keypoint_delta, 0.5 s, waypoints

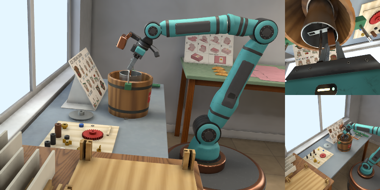R -34 386 1621, -45 89 1, -4 -1 -100, 21. Base. Camera 645, 2 31 95, 100 -8 0

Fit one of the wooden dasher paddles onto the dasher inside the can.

R501540502499500490499500508 B500500500
